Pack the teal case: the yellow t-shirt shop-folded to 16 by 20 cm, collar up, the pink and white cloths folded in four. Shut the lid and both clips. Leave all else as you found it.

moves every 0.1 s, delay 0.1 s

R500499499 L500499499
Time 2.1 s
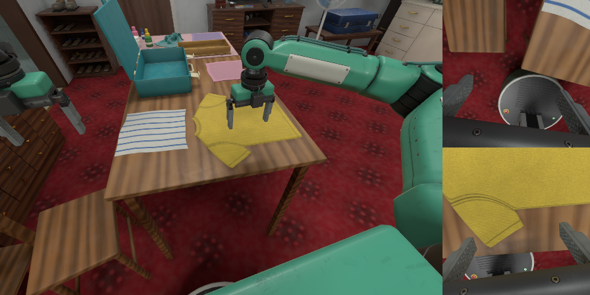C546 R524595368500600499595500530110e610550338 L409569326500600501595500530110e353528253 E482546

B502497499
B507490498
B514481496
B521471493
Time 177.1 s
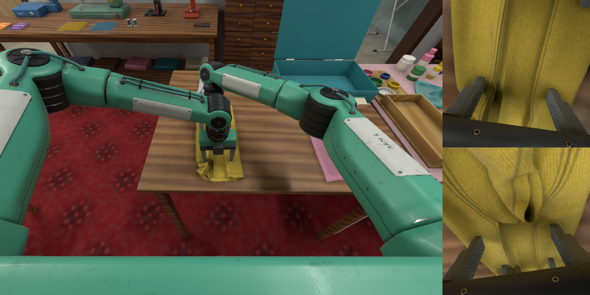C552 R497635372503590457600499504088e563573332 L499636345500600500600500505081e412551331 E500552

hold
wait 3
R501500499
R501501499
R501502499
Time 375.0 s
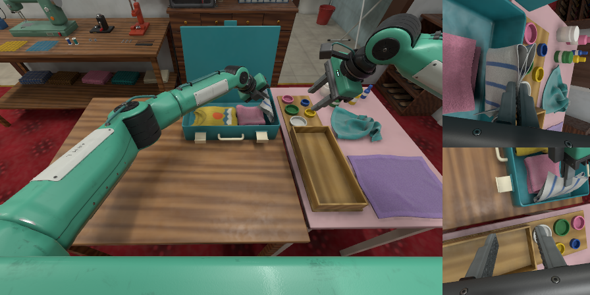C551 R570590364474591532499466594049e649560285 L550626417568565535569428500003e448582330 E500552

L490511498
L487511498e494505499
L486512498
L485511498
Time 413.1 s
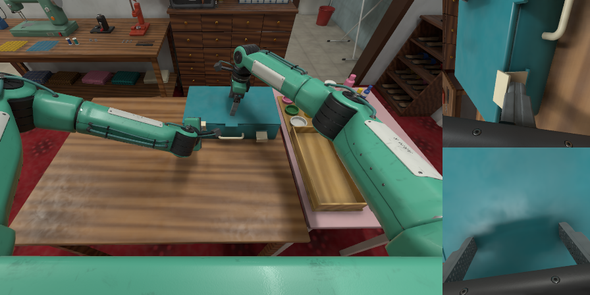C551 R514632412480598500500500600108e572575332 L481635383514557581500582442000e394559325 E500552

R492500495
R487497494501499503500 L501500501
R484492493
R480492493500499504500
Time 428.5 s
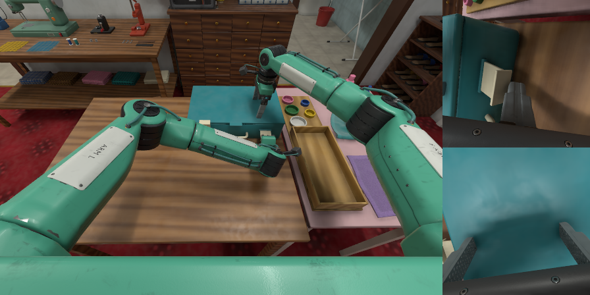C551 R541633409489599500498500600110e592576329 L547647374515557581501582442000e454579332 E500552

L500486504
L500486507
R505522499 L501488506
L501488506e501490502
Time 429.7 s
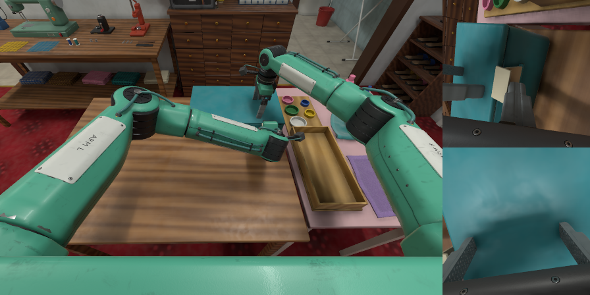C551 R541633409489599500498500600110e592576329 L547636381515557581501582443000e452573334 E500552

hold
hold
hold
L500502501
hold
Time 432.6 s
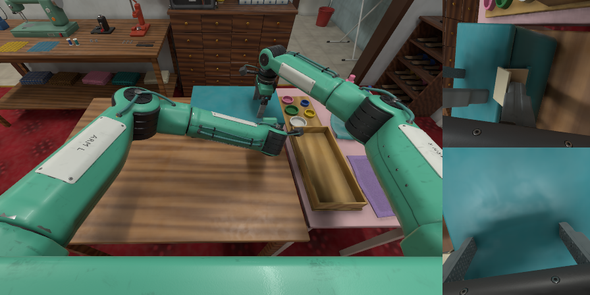C551 R541633410490599500498500600109e592576330 L547636385515557581501581442000e453573334 E500552

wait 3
L499501509
L499501510
L499501511
hold
hold
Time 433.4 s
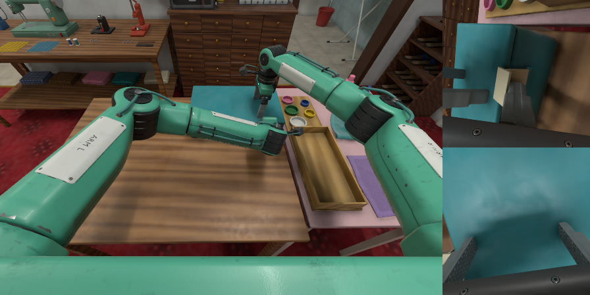C551 R541633410490599500498500600108e592576330 L548636385515557580501581442000e453573334 E500552

hold
hold
L499501510
L499501511
L498501512
L498501513
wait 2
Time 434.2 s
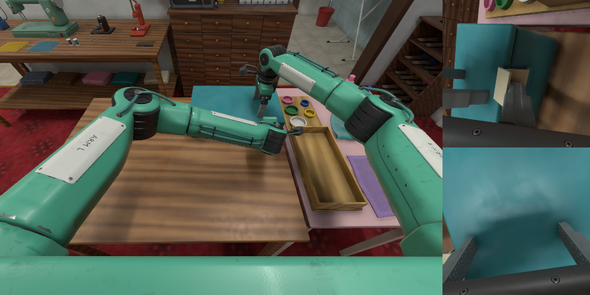C551 R541633410490599500498500600107e591575330 L548636386515558580501581442000e453573334 E500552

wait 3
L498501512
L498501513
L498501514
R502523496
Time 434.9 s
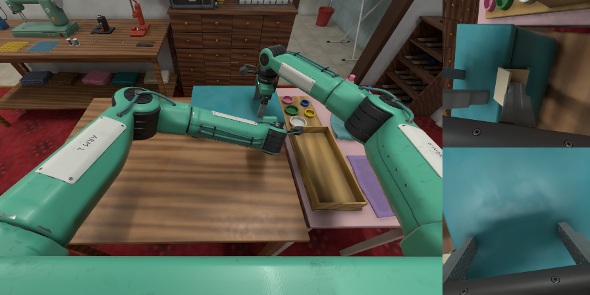C551 R541633410490600500498500600107e591575330 L548636386516558580501581442000e453573334 E500552

L498501513502499501500
Le502497500
hold
hold
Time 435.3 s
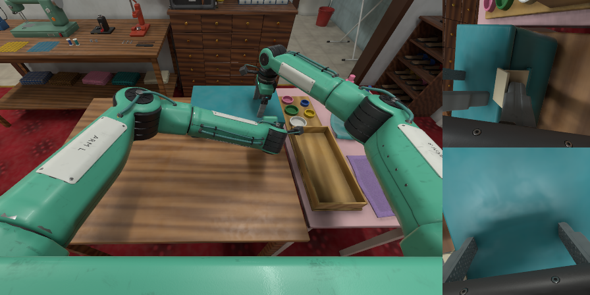C551 R541633410490600500498500600107e591575330 L548636386515557580500581442000e453572334 E500552

L497501509
L497501506
L497501502
R502522496 L497501498
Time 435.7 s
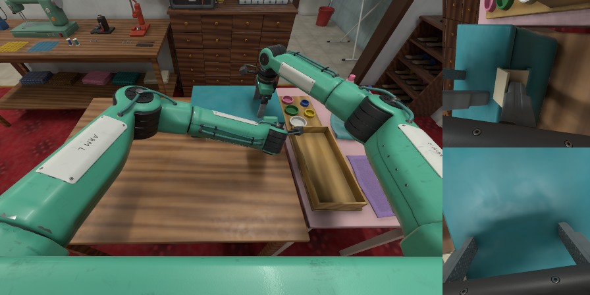C551 R541633410490600500498500600107e591575330 L548636386515557581500582442000e453572333 E500552

R502518496 L497501493
R502514496 L498501489
R502508496 L501500484
R502501496 L501499482
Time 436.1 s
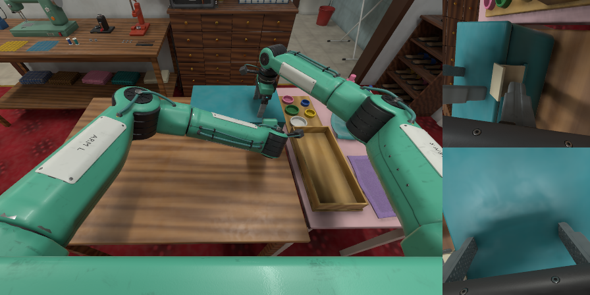C551 R541633409490600500499500600107e593575328 L547636381514557581501582443000e453573332 E500552

R501492497 L500499480e501499500
R500484498 L499499480500500500510e500498500
R500480495501500500500 L494496483499500500508e494497501
R502484492502500500500 L487494487497500499515e487497502
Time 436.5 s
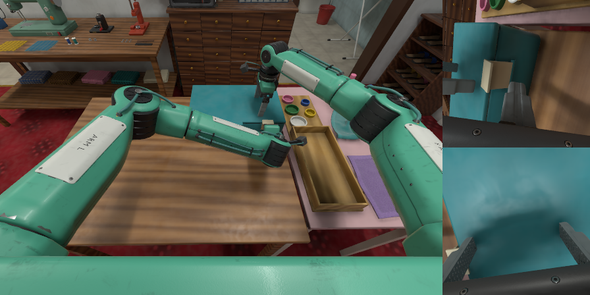C552 R542628408490600500499500600110e595573327 L547636372515557581500582443009e451572332 E500552

R504484491502500501500 L482492489496500499500e481494503
R505482490502500501500 L479492488496500499518
R506480487502500501500 L477491486496501500500
R506479485502500501500 L475489485495501500513
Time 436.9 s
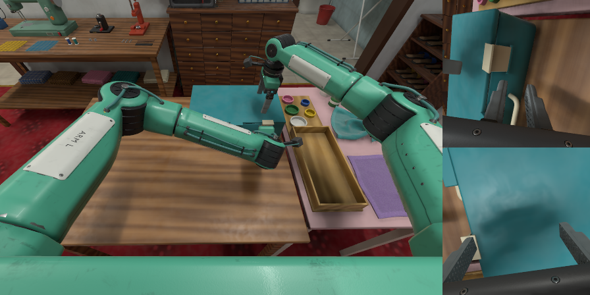C552 R544621404489599503499497600110e603571324 L539633368516561578501579438025e442569333 E500552

R507478484502500501500 L471488483494501499500
R508478482503500501500 L469488482493500499514e466489500
R508480480503500502500 L466488482493500499500e466488498
R508483478503501502500 L465487482493501499515e462489496
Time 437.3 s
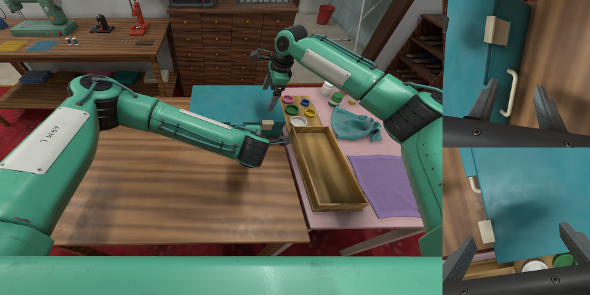C552 R548612397488599507499493600110e613569320 L527628361517568572501573431052e427564333 E500552

R508487476503500502500 L463487482493501499500e459488494
R508491474502500501500 L461487482492500499506e458486492
R509493473502500501500 L459487482492500500500
R509494471503500501500e523498483 L458488482491500500507
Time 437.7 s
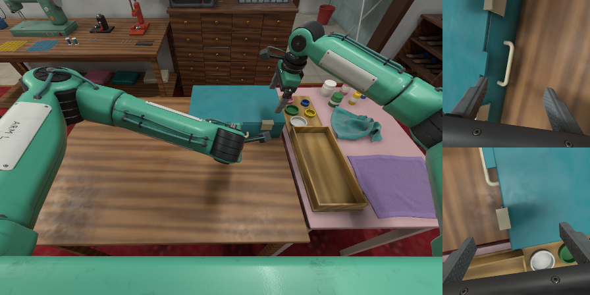C552 R552607385485598512500488599110e623569313 L508621352519576563501564423073e409558330 E500552

R509494470503500501500 L458488482491500500500
R509494469503500501500 L457487482492500500507
R508495468502499501500 L457488483492500500500
R508495468502499501500 L458489484491500500506
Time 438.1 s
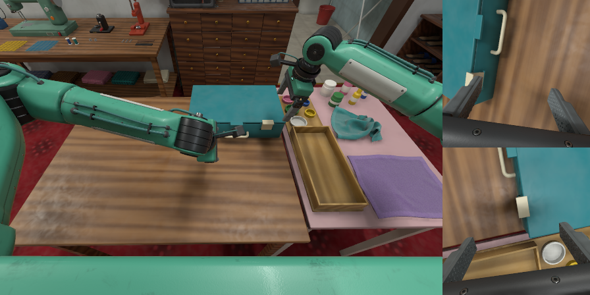C551 R555605374484597516500484599110e634568304 L493617346519582554501555416087e389553321 E500552

R508497468502500501500 L460490485492500500500e460488473
R508497468502500501500 L461490485492499500506
R507497468503500501500 L462491486493499500500
R506498469 L464492488493500500505
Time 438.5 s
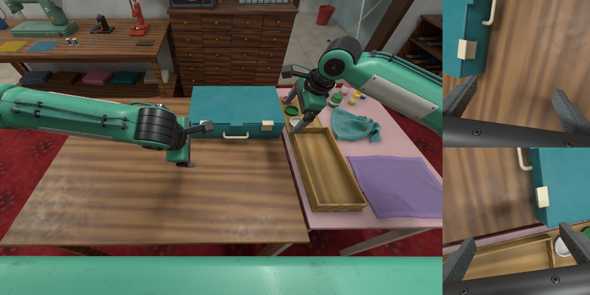C551 R559605360482596520500480598110e643569294 L475614340519588544502544410099e371550309 E500552

R505498471502499500500 L467492489493500500500
R505499474 L469493490494500500503
R505499475501500501500 L472494491495500500500
R504499477501500501500 L475494492495500500503
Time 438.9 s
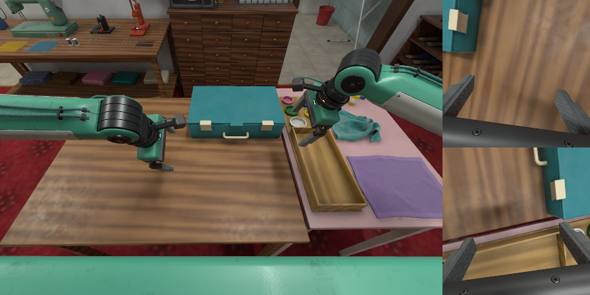C551 R561604348482596522499477597110e649568286 L461611335520591535501536407107e359548295 E500552

R504499480501500501500 L479495494496500500500
R503499484501500500500 L483497495497500500500
R501499491 L490498497
R500500497
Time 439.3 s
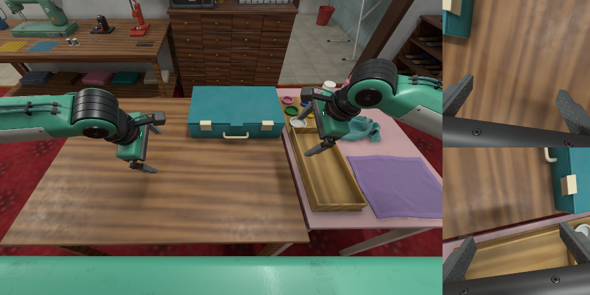C551 R563604341481595524500475597110e651567281 L453609333520593530501531405110e354548288 E500552

hold
hold
hold
hold
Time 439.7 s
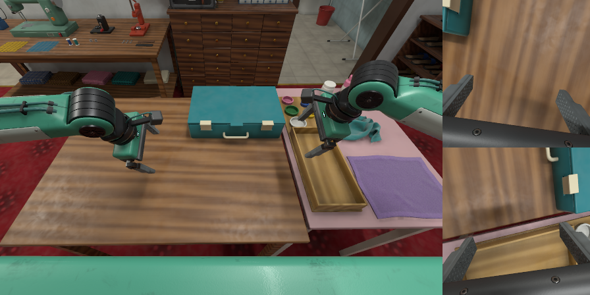C551 R563604341481595524500476597110e651567281 L453609333520593530501531405110e354548288 E500552

L499499498
R499499499 L499498497
L499498498
hold
hold
